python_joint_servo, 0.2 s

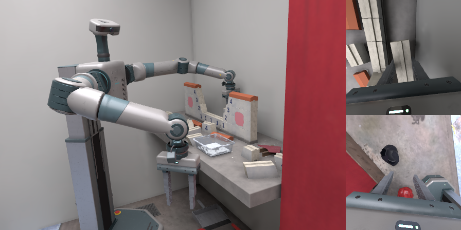R joints 108 73 -127 88 -84 71 113, 541 -608 99, 0 0 -100, -98 18 0, 67. L joints 95 46 -113 59 -81 71 -38, 738 514 116, 7 6 -100, 76 65 9, 50. Torso joints 727. Base. Camera 687 -1363 592, -19 95 -25, 98 18 -6
right.servo_j([1.880, 1.278, -2.210, 1.537, -1.471, 1.233, 1.968])
right.gripper.move(0.067)
left.servo_j([1.655, 0.810, -1.973, 1.037, -1.415, 1.247, -0.656])
left.gripper.move(0.050)
torso.move(0.727)
base.move(0.000, 0.000, 0.000)

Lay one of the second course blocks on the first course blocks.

right.servo_j([1.880, 1.278, -2.210, 1.538, -1.472, 1.232, 1.969])
left.servo_j([1.793, 0.977, -1.987, 1.257, -1.451, 1.343, -0.518])
left.gripper.move(0.040)
